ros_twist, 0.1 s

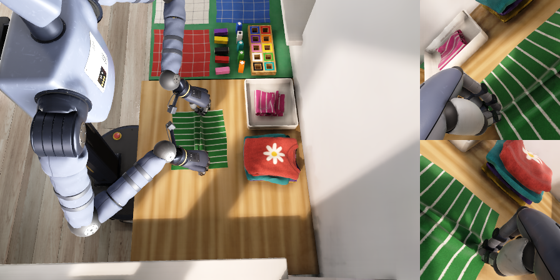R 382 -150 794, 0 0 -100, 100 5 0, 0, tips 13 44 124, 22 47 125, 6 53 128, -12 47 122, -27 49 109. L 391 66 794, 0 0 -100, -99 12 0, 0, tips 17 -42 125, 23 -54 126, 4 -47 124, -13 -47 122, -28 -49 110. Base. Camera 403 -534 1985, 2 37 -93, 100 -3 1

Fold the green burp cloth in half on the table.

right_twist: {linear: {x: 0.000, y: 0.000, z: 0.000}, angular: {x: 0.00, y: 0.00, z: 0.00}}
right_gripper: {position: 0.000}
right_thumb: {thumb_x: 0.000, thumb_y: 0.000, thumb_z: 0.000}
right_index: {index_x: 0.000, index_y: 0.000, index_z: 0.000}
right_middle: {middle_x: 0.000, middle_y: 0.000, middle_z: 0.000}
right_ring: {ring_x: 0.000, ring_y: 0.000, ring_z: 0.000}
right_little: {little_x: 0.000, little_y: 0.000, little_z: 0.000}
left_twist: {linear: {x: 0.015, y: -0.001, z: -0.035}, angular: {x: 0.00, y: 0.00, z: 0.00}}
left_gripper: {position: 0.000}
left_thumb: {thumb_x: 0.000, thumb_y: 0.000, thumb_z: 0.000}
left_index: {index_x: 0.000, index_y: 0.000, index_z: 0.000}
left_middle: {middle_x: 0.000, middle_y: 0.000, middle_z: 0.000}
left_ring: {ring_x: 0.000, ring_y: 0.000, ring_z: 0.000}
left_little: {little_x: 0.000, little_y: 0.000, little_z: 0.000}
cmd_vel: {linear: {x: 0.000, y: 0.000}, angular: {z: 0.00}}
